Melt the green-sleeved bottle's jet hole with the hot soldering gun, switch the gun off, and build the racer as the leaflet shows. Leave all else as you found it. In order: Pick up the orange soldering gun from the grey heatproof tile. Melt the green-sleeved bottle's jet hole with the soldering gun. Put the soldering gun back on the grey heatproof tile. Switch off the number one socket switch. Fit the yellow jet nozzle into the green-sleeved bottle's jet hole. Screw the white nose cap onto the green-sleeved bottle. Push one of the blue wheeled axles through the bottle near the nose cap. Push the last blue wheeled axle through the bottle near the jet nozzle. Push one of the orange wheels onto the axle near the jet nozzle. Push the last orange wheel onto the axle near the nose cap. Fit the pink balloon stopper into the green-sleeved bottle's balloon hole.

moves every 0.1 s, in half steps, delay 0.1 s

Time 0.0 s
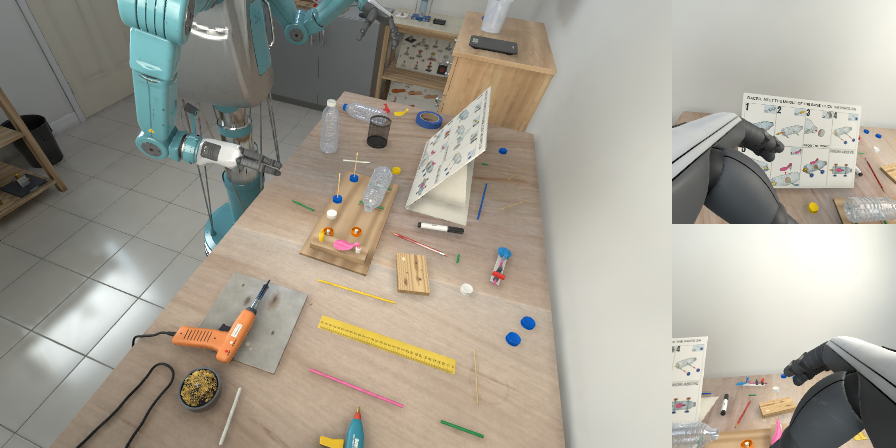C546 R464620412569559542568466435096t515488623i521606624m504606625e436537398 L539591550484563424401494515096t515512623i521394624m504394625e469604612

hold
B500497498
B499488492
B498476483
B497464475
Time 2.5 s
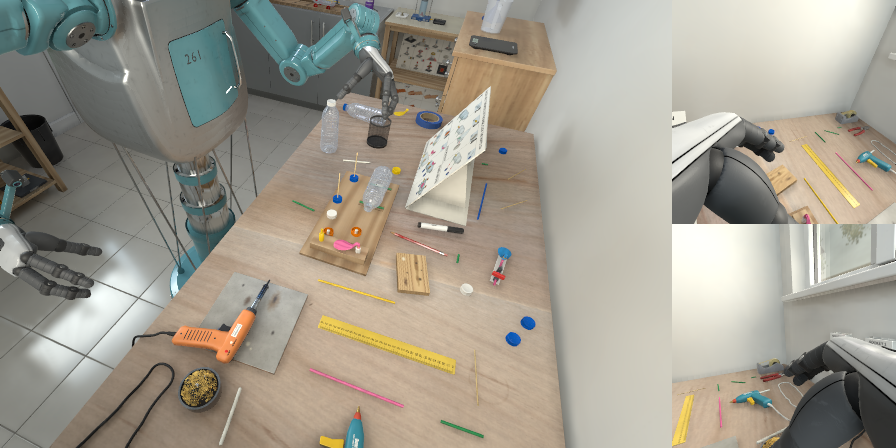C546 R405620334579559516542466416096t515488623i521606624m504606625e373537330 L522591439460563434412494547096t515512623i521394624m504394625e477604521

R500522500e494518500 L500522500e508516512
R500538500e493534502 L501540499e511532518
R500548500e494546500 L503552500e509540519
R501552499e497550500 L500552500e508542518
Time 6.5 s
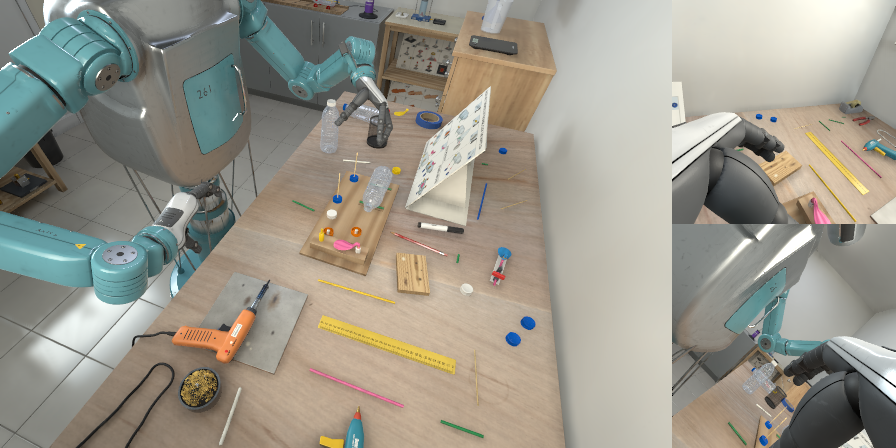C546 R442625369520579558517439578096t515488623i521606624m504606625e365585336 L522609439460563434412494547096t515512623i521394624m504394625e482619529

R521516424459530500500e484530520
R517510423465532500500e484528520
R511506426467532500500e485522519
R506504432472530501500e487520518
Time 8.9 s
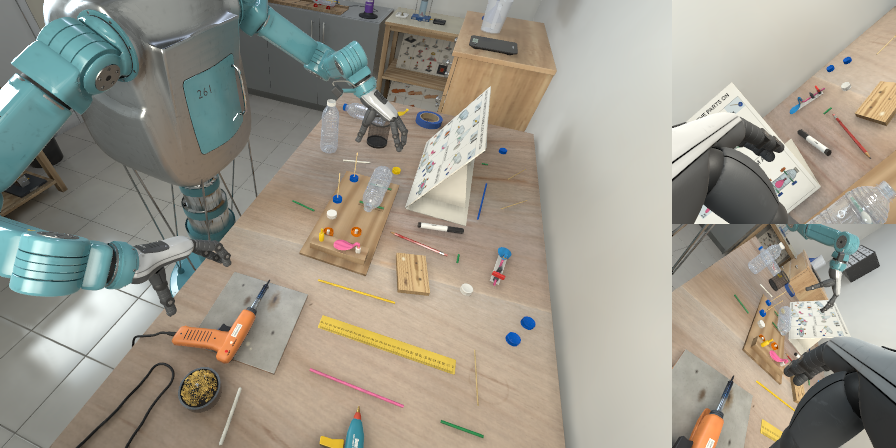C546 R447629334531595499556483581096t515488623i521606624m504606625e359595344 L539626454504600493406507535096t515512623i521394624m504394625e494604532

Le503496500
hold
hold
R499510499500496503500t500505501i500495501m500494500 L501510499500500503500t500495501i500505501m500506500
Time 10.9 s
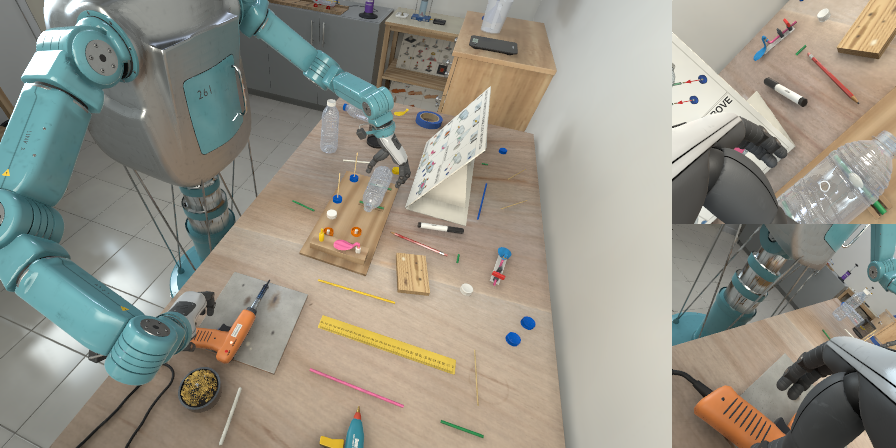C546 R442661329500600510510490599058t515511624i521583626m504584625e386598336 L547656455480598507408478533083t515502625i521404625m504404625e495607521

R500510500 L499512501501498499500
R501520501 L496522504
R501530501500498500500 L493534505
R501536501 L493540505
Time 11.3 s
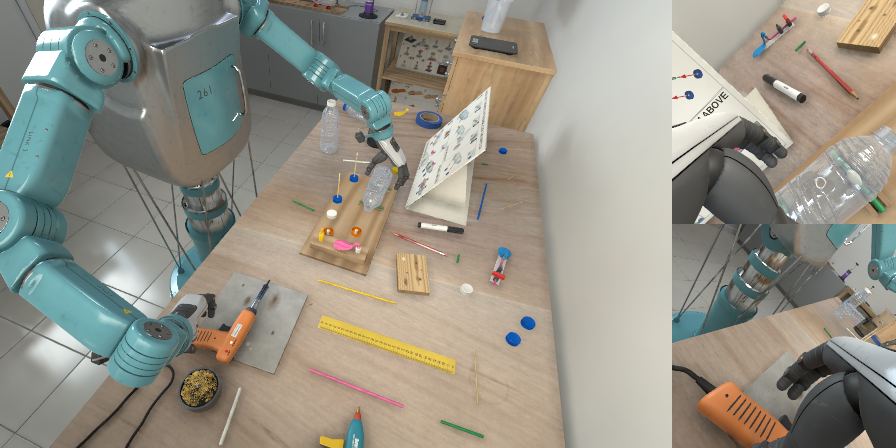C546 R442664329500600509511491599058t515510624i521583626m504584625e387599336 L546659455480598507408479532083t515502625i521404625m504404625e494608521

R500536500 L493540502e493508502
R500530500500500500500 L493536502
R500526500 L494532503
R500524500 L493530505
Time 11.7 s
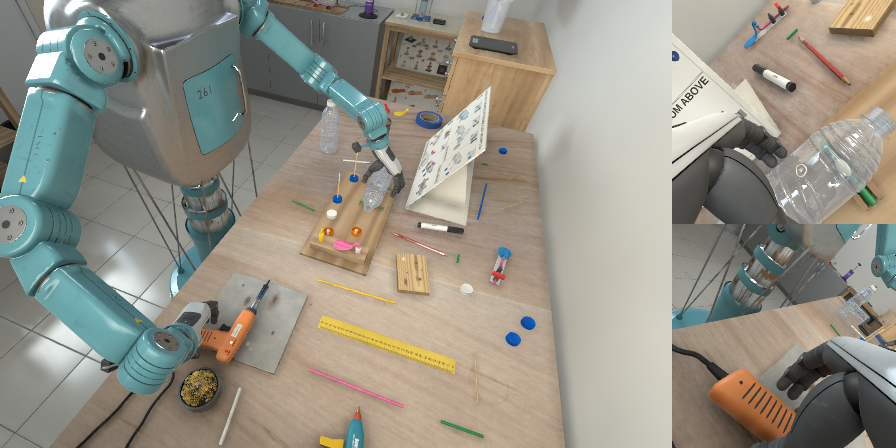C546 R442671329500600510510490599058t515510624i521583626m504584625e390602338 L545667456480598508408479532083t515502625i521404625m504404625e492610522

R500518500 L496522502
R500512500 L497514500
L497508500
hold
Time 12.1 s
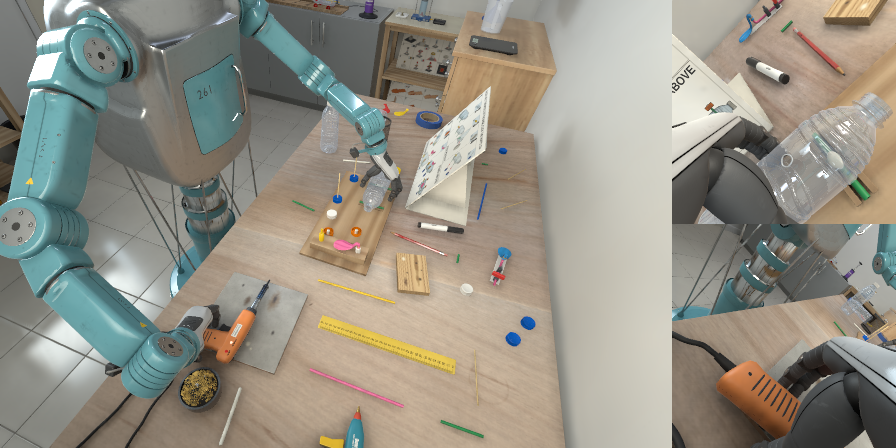C546 R442674329500600510510490599058t515510624i521583626m504584625e392604339 L544671456480598507408479532083t515502625i521404625m504404625e491612522

L500500500
hold
Rt500503500i500497500m500497500 Lt500499500i500504500m500503500
Rt500505500i500495500m500495500 Lt500497500i500506500m500505500
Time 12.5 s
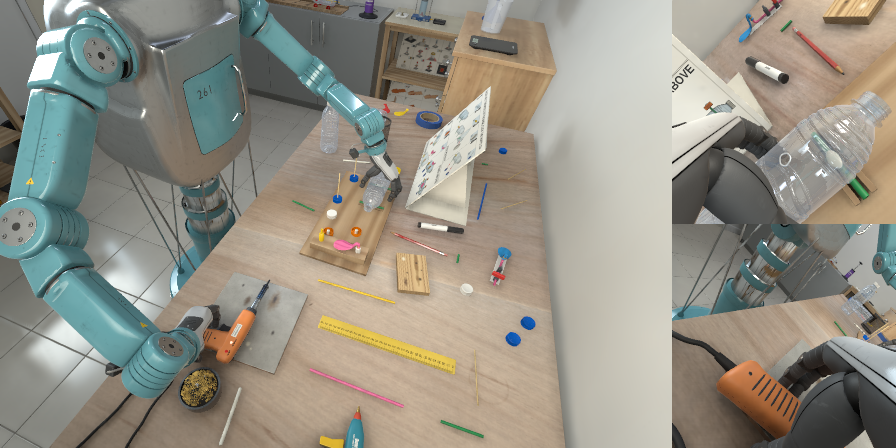C546 R442674329500600510510490599058t515510624i521583626m504584625e392604339 L544672456480598507408479532083t515502625i521404625m504404625e491612522

Rt500505500m500495500 Li500506500m500505500
Rt500505500i500495500m500495500 Lt500497499i500506500m500505500
Rt500504500i500495500m500495500 Lt500497499i500506500m500505500
Rt500504500i500495500m500495500 Lt500496500i500506500m500505500
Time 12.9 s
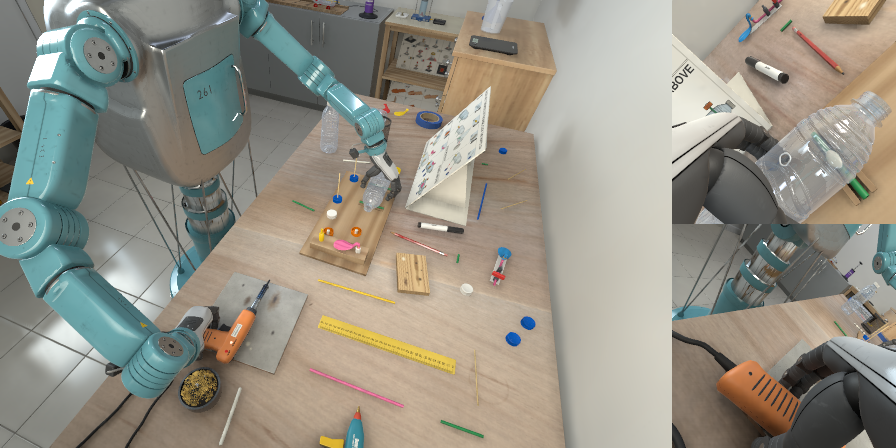C546 R442674329500600510510490599047t515516625i521577626m504578625e392604339 L544672456480598507408479532072t515498624i521412625m504410625e491612522

Rt500504500i500494500m500495500 Lt500494500i500506500m500505500
Rt500504499i500497499m500499499 Lt500494500i500506500m500505500
Rt501516497i500491498m500496499 Lt500495500i500505500m500505500
Rt502527493i499484496m500493497 Lt500495500i500505500m500505500
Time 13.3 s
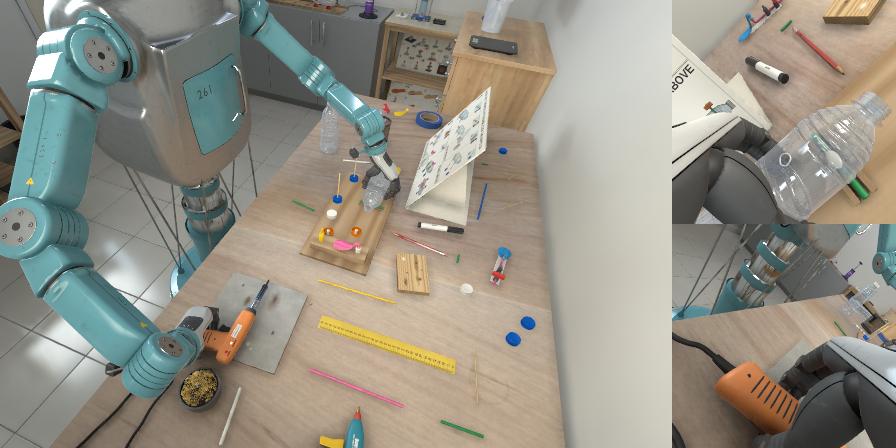C546 R442674329500600510510490599042t515517625i521574626m504575625e392604339 L544672456480598507408479532061t516493624i521418625m504415625e491612522

Rt502530492i499481496m500490498 Lt500495500i500505500m500505500
R500500500t502529492i499480495m500489497 Lt500495500i500505500m500505500
Rt502529492 Lt500495500i500501500m500505500
Lt500501500i500499500m500505500
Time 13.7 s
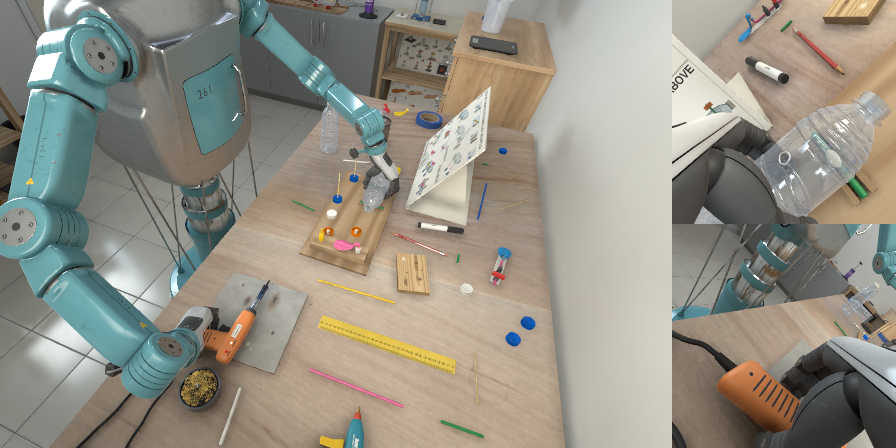C546 R442674329500600510510490599039t515520624i521573625m504574625e392604339 L544672456480598507408479532051t515488624i521423625m504421625e491612522

Lt500495500i500503500m500501500
Lt501483498i500511498m500504498
Lt502471495i500518497m500508498
Lt502470493i499519495m500510497
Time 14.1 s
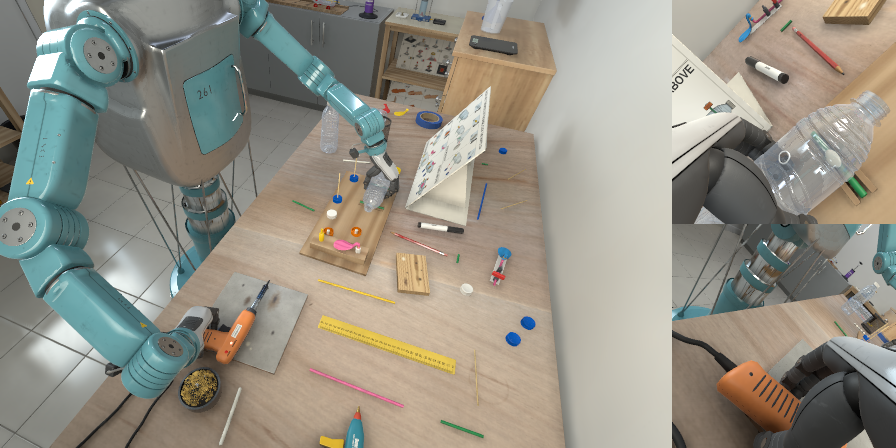C546 R442674329500600510510490599039t515520624i521573625m504574625e392604339 L544672456480598507408479532048t516486624i521424625m504423625e491612522

Lt502472493i499521495m500511497
Lt502475493i499520495m500511497
hold
Lt502477494
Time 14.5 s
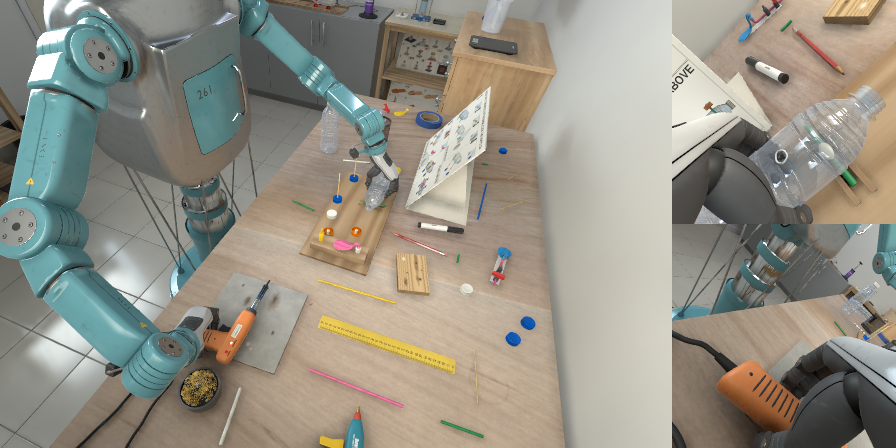C546 R442674329500600510510490599039t515520624i521573625m504574625e392604339 L544672456480598507408479532033t516477623i521430624m504429624e491612522

hold
L500498500
R500498500 L500492500
R500494500 L500482500
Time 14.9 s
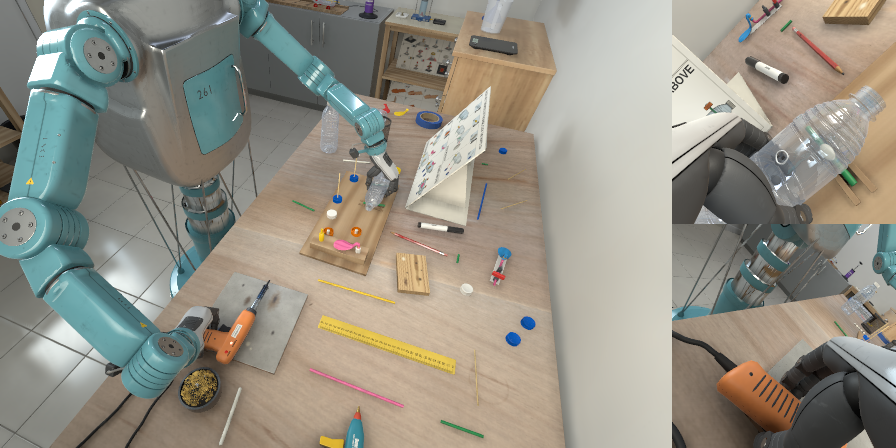C546 R442674329500600510510490599039t515520624i521573625m504574625e392604339 L544671456480598507408479532031t516477623i521432624m504430624e491612522

R500488500 L501466496503504497500
R500484500 L501450490505508494500
R500482500 L502438480508514491500
R500480500 L503430470512522487500
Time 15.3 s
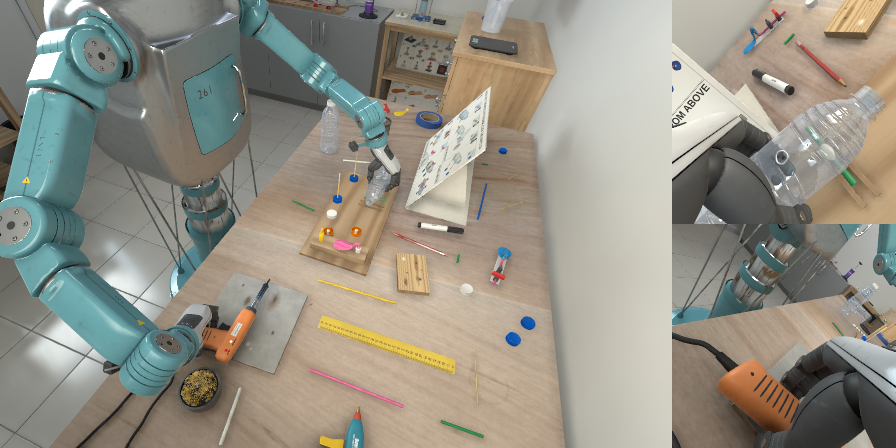C546 R442672329500600510510490599039t515520624i521573625m504574625e391603339 L544663455484598511408481535030t516476623i521432624m504430624e492610522

R500480500 L503426464515526484500
R501480499 L503428462515528484500
R504478498499500499500 L500440462515528484500
R510476498496502496500e489494498 L500458465515528484500
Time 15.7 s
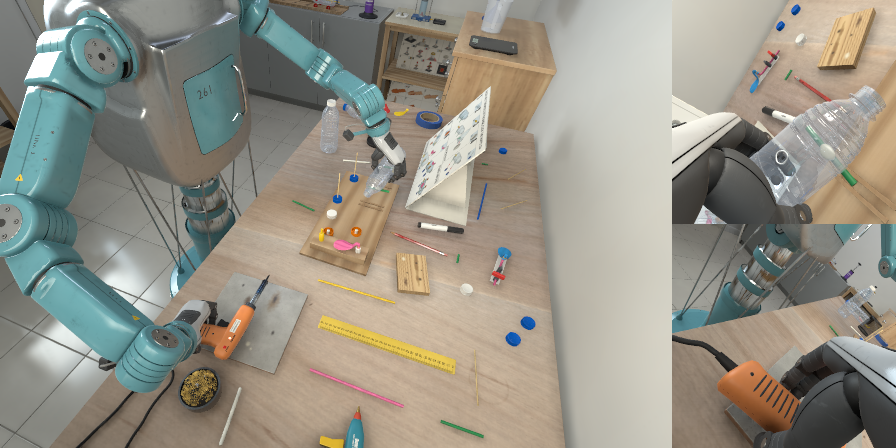C546 R442668329500600509510491599039t515520624i521573625m504574625e389601337 L545648448498597523415487551030t516476623i521432624m504430624e497604517

R514474497493502493500e487494499 L496478466515528484500
R517472494488500492500 L496492466516528482500
R521472492488500492500 L494498468516528482500
R522472493488502492500 L494502468515528484500
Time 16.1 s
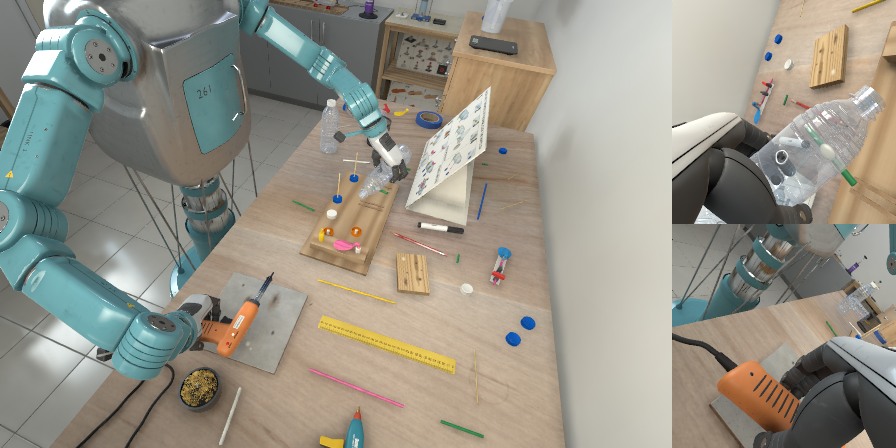C546 R445662328505600503510497599039t515520624i521573625m504574625e387599337 L545643441516593532426490566030t516476623i521432624m504430624e499601512

R522472493488502492500 L494504468513530482500
R521472492486502492500 L494502468513530482500e505490483
R521472492487502491500 L493502469515528484500
R521472495488502492500 L493502469516528482500
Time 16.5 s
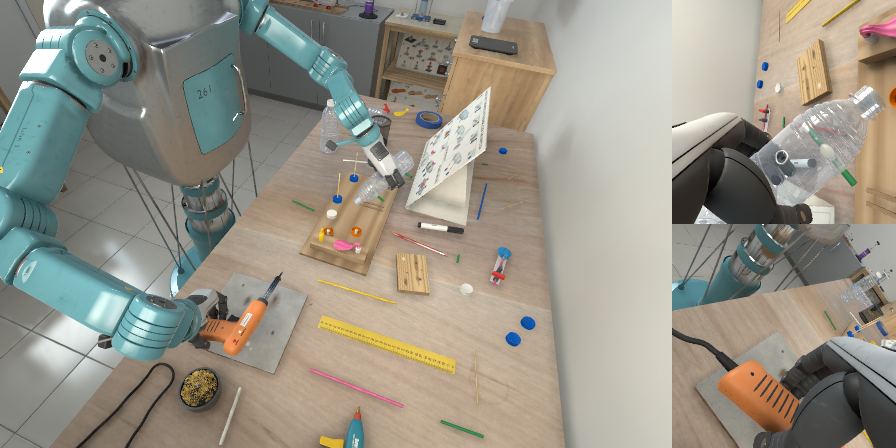C546 R450656326510599493512506599039t515520624i521573625m504574625e385597335 L545644434535586537440490579030t516476623i521432624m504430624e500599507

R522472493488502492500 L494502468515528481500
R522470493488502492500 L495504471513528482500
R521470492488500492500 L495504471515528484500
R520472494488500492500 L495504471515528484500
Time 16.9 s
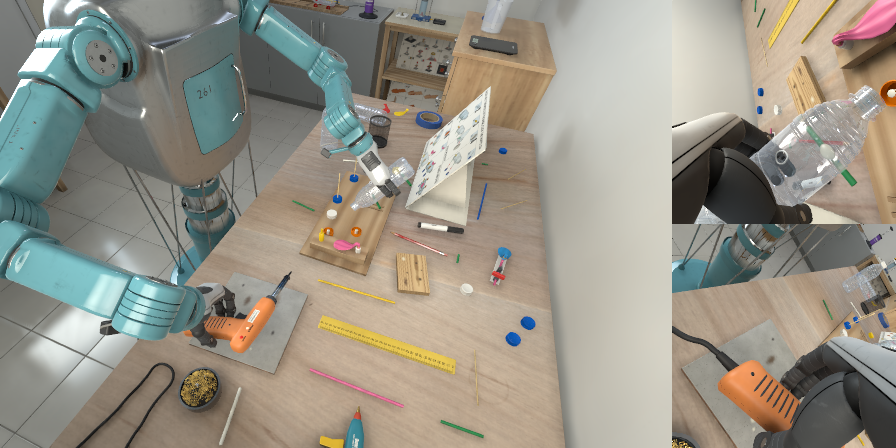C546 R455650324516597484513514598039t515520624i521573625m504574625e384594334 L544644428553576537456487589030t516476623i521432624m504430624e500598503

R522474493487502491500 L496502469513528482500
R522474493486502492500 L495504471513528482500
R522472493487502493500 L496504472516528482500
R520470494488502492500 L495504471516528482500
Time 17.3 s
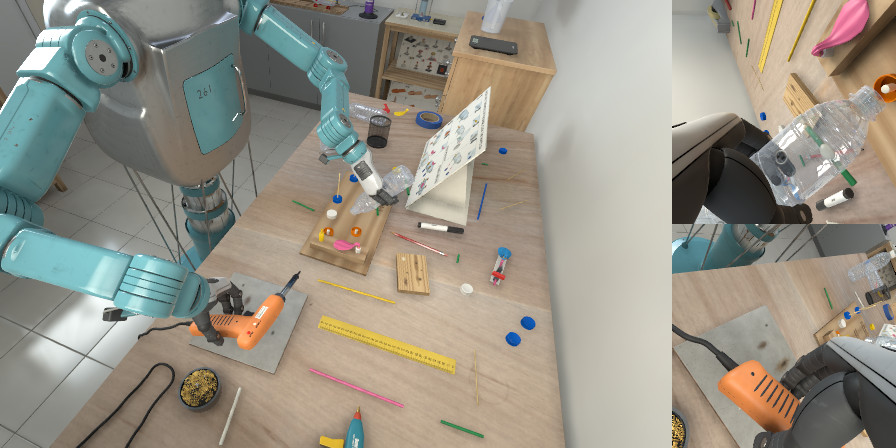C546 R460645322521594474515523596038t515520624i521573625m504574625e383592333 L544644421570564532473481595030t516476623i521432624m504430624e499597500

R520472494487500491500 L495502471515528484500
R521474492487500491500 L496502472515530484500
R522472493488502492500 L496502472513530482500
R522472493488502492500 L493504472513528482500
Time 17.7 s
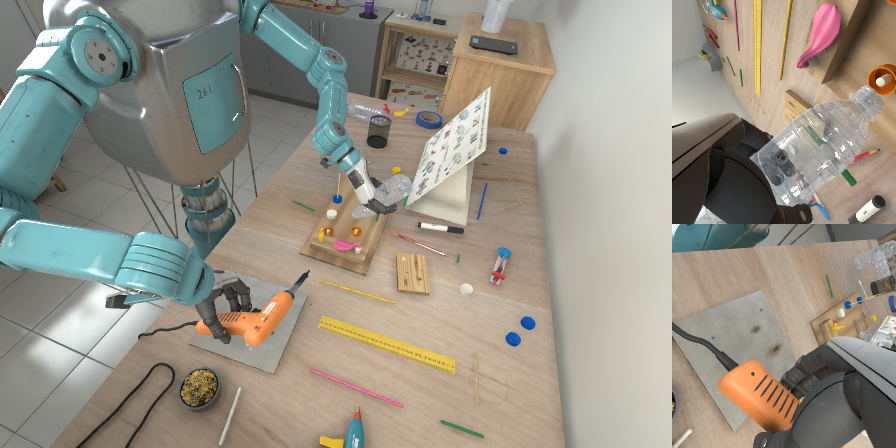C546 R465639320526590466518531594038t515520624i521573625m504574625e384590332 L544644414583551522491472596030t516476623i521432624m504430624e499596496

R524474498487502491500 L493504472515528484500e501488484
R524474500486502492500 L493504472515528484500e504486484
R524474506487500493500 L496502472515528484500
R527476509488500492500 L497504473516528482500
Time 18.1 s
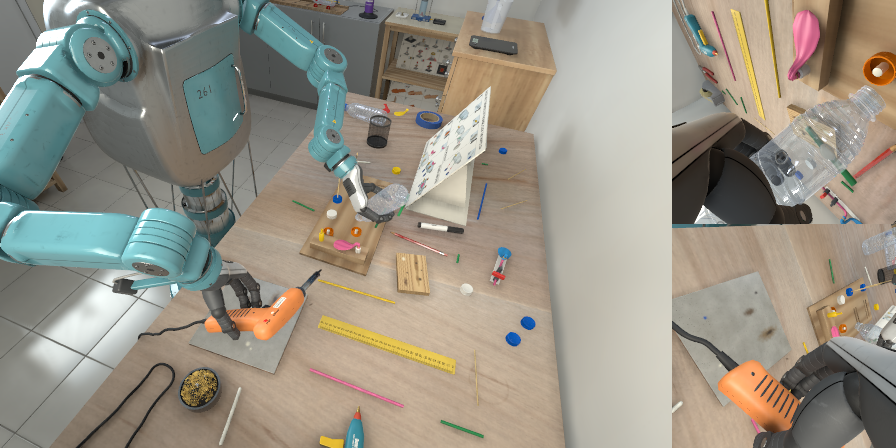C546 R469634320530585458521538590038t515520624i521573625m504574625e385589332 L543644408591540511505464593030t516476623i521432624m504430624e499594493

R529476510488502492500 L496502472516528482500
R527476509487502491500 L493502472515528484500
R527476509487502491500 L495502473513528482500
R527478509488500492500 L496502475513530482500t501477494m500507499
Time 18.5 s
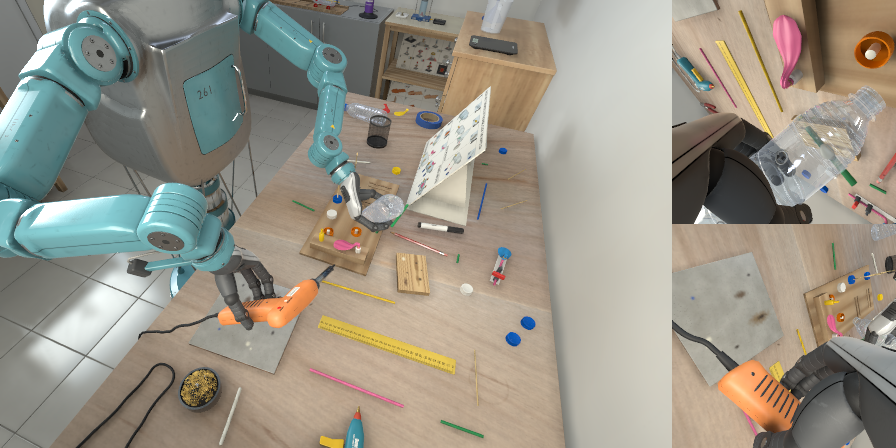C546 R476628321535578448524545586038t515520624i521573625m504574625e387589331 L542645401596526493519450585030t516476623i521432624m504430624e499593490

R529476510488500492500 L497502473515530484500
R527476509488502492500 L497502473515528484500
R527476509487502491500 L497502473516528482500
R527476509486502492500 L497502473516528482500
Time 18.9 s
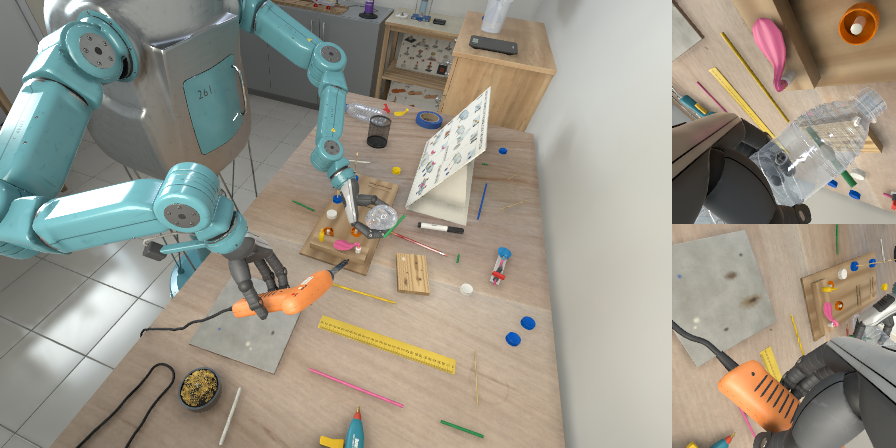C546 R482623323538571441528551581038t515520624i521573625m504574625e391590332 L541645394596515475529438573030t515476623i521432624m504430625e499591488

R527476509487500493500 L497502473515528484500
R527478509488500492500 L497502473515528484500
R527478509487502491500 L497500473515528484500
R527476509487502491500 L497500473515528484500e494494483
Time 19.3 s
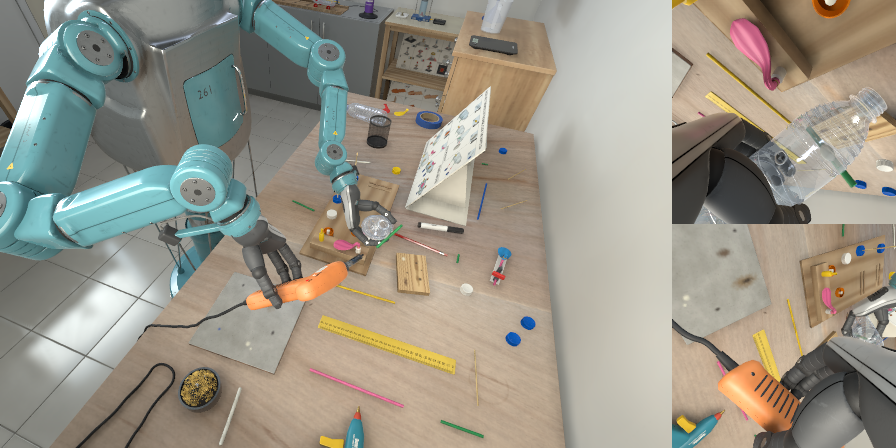C546 R487618324541564435531557576038t515520624i521573625m504574625e396592332 L541645389591508459534428560030t514476623i521432624m504430625e498588484

R526476507488500492500 L499500475515528484500e492500485
R526480507490500493500 L498502476514526485500e492500485
R519484506491500495500 L499500480509518487500e494498486
R512490505493500496500 L501500487505512491500e495498490
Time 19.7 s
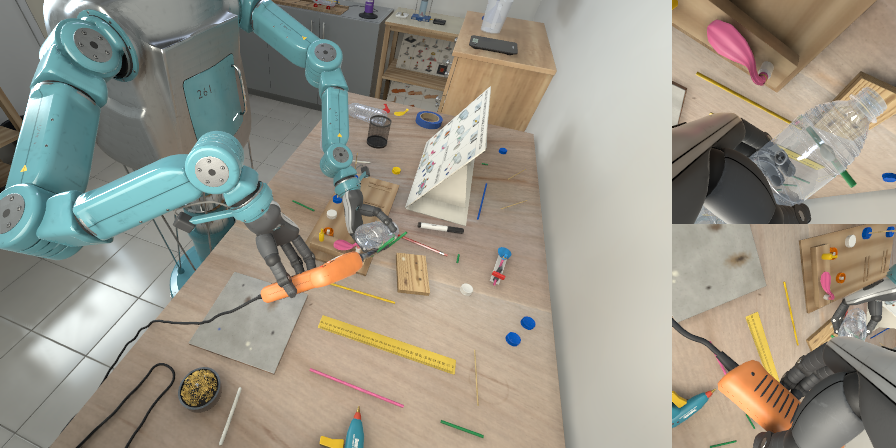C546 R494613326544555429536562570038t515520624i521573625m504574625e401593333 L540645382581503441535417544030t514476623i521432624m504430625e497587480

R506494503 L501500496e498500496
L499498499503502500500
hold
L500500500500500500500
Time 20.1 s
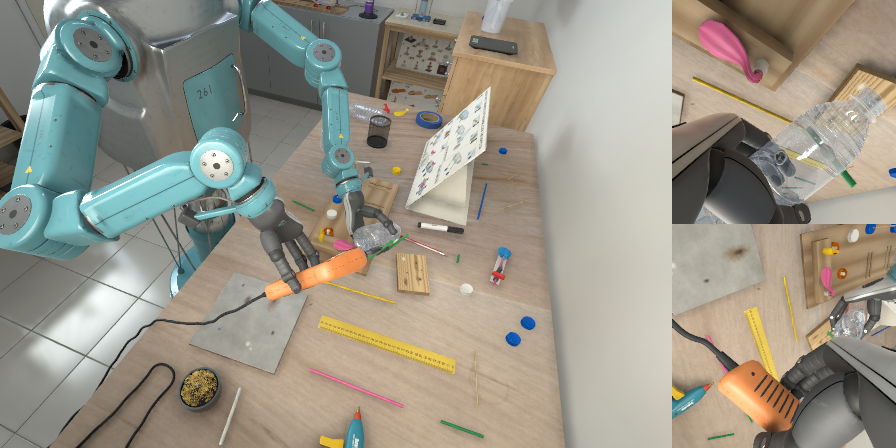C546 R495612326545553428536563569038t515520624i521573625m504574625e402593334 L540645381578502438534415540029t514475623i521432624m504430625e496586479

hold
Lt503478494
hold
hold
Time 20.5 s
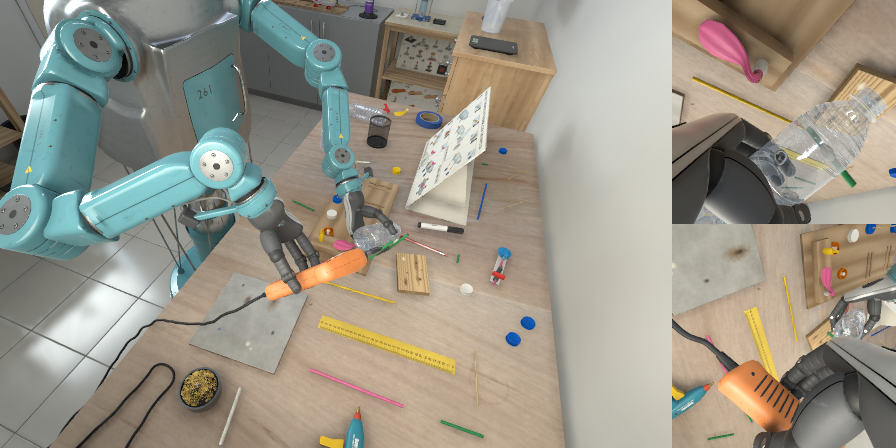C546 R495612326545553428536563569038t515520624i521573625m504574625e402593334 L540645381578502438534415541029t515475623i521432624m504430625e496586479

Rt501527493i500482496m501490498 Lt503481495i499515496
Rt501525493i500483496m501491498 Lt503482496i499514497m501506498
R501500501t501524494i500484496 Lt503484496i499513497
R502504504t501523494i499485496 Li500513497m500505498
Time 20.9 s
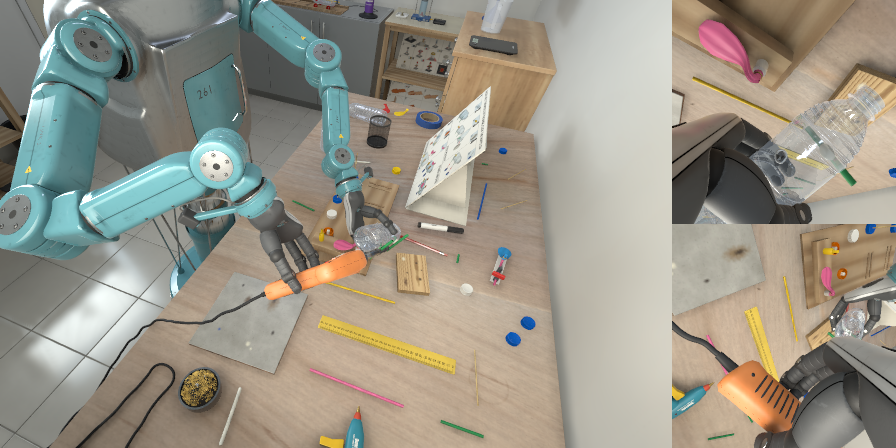C546 R495612326545553428536563569039t514520624i521573625m505574625e402593334 L540645381578502438534415541030t516476623i521431624m504430625e496586479

R503508508t502522495m500491498 Lt501485496i500512497
R505512513i499486497 Lt501485497m500504499
R506516517
R508518518
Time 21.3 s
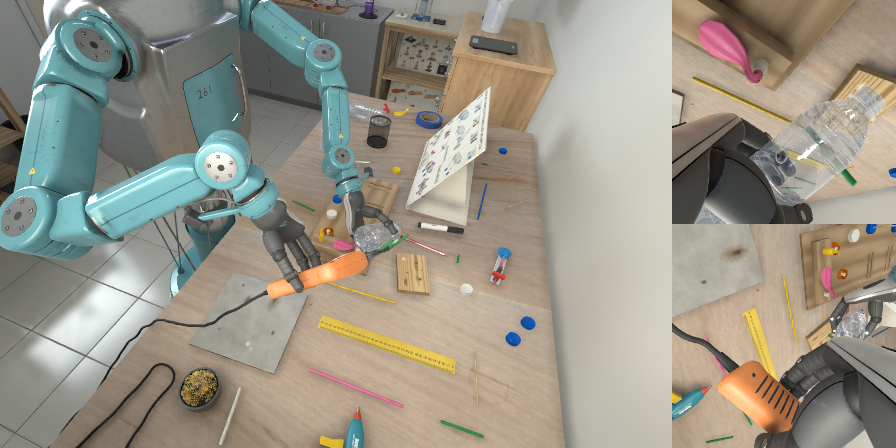C546 R495614328545553428536563569039t514520624i521573625m505574626e403594334 L540645381578502438534415541030t516476623i521431625m504430625e496586479

R508516518t502521495 Lt501485497i499511497
R508514515m499492497
R505512513
R503508508 Lt501486497
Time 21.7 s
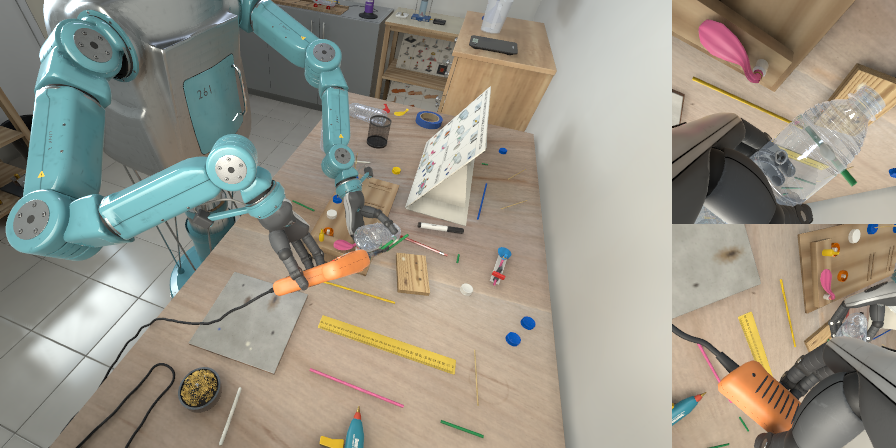C546 R497617332545553428536563569039t514520624i521573625m504574626e404597336 L540645381578502438534415541031t516477623i520431624m504430625e496586479

R502504504
hold
hold
hold
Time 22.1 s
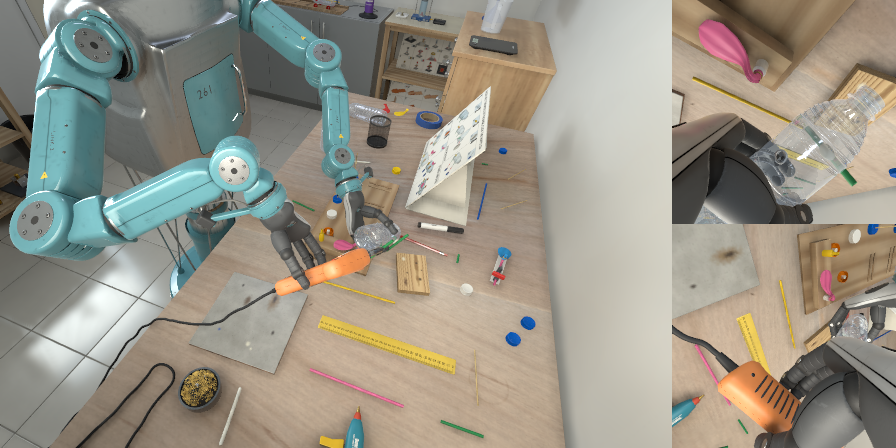C546 R497618332545553428536563569039t514520624i521573625m504574625e405598336 L540645381578502438534415541031t516477623i520431624m504430625e496586479

R496500504
R490502507
R484504512
R479504516t503521495
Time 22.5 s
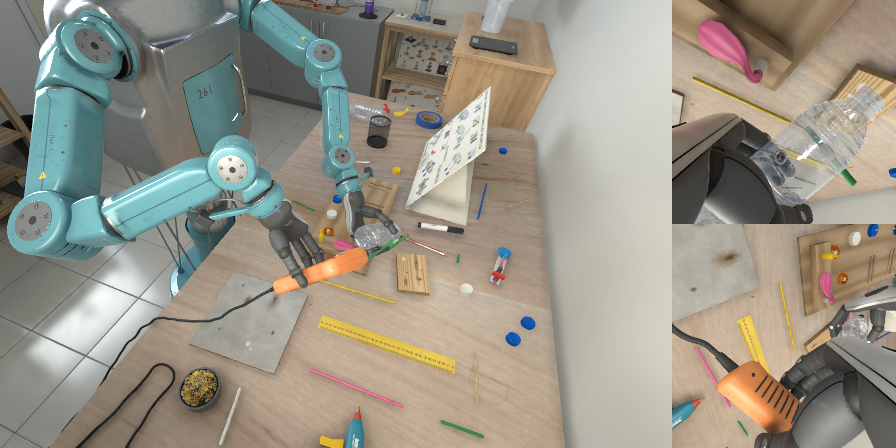C546 R496619334545553428536563569039t514520624i521573625m504574625e404598336 L540645381578502438534415541031t516477623i520431624m504430625e496586479

R477506519
R475508521
R475508521
R480508522
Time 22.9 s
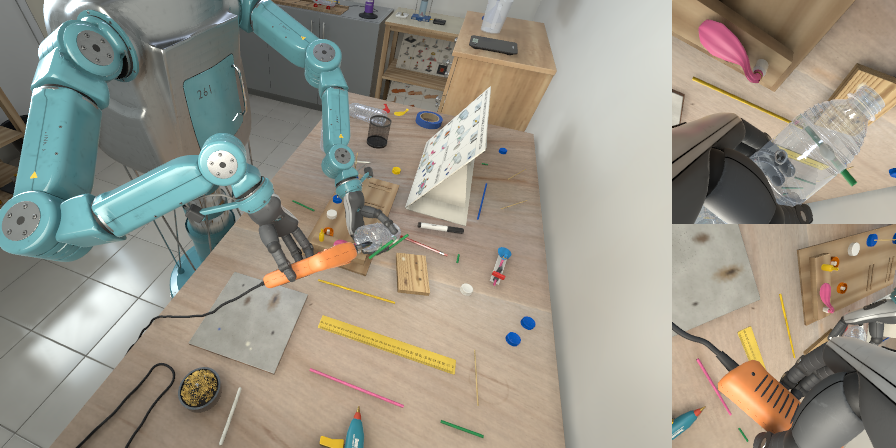C546 R491620338545553428536563569039t515520624i521573625m504574625e400598336 L540645381578502438534415541031t516477623i520431624m504430625e496586479

R488510519
R498508517
R505510515
R509508514
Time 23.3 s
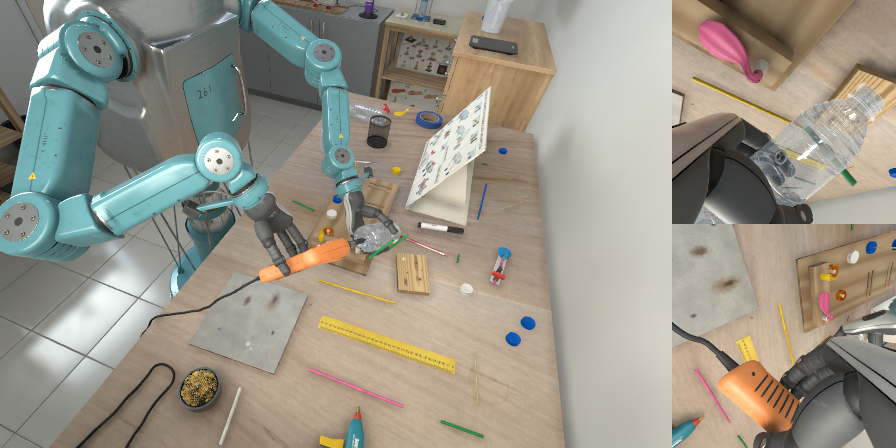C546 R489622341545553428536563569039t515520624i521573625m504574625e398599336 L540645381578502438534415541031t516477623i520431624m504430625e496586479

R507506510
R506506508
R505504507
R503502503
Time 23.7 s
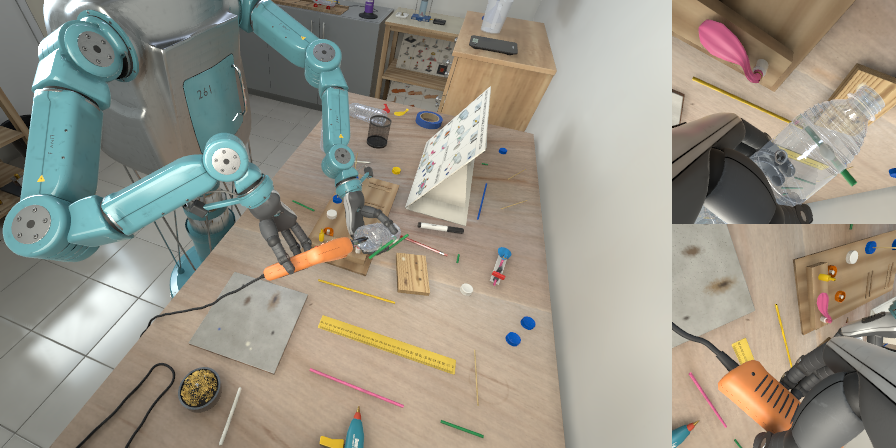C546 R491624344545553428536563569039t515520624i521573625m504574625e400601337 L540645381578502438534415541031t516477623i520431624m504430625e496586479

R501502501
hold
hold
hold
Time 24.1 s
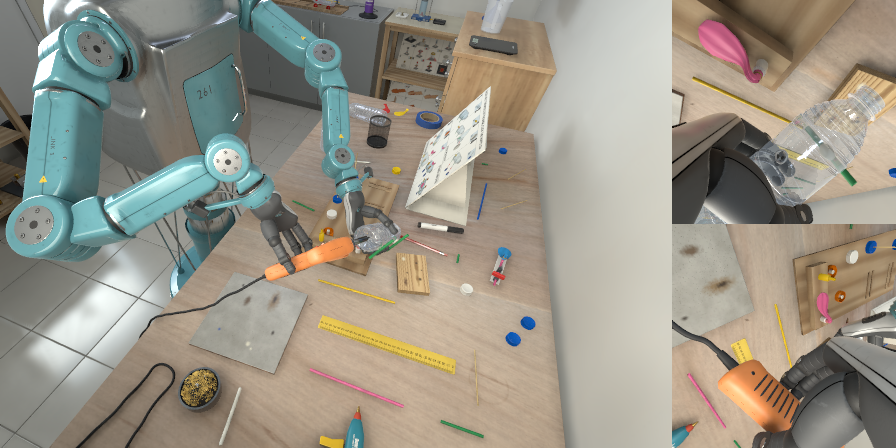C546 R491624344545553428536563569039t516520624i521573625m504574625e400601338 L540645381578502438534415541031t516477623i520431624m504430625e496586479

R499498499
R497498497
R494500497
R490502499
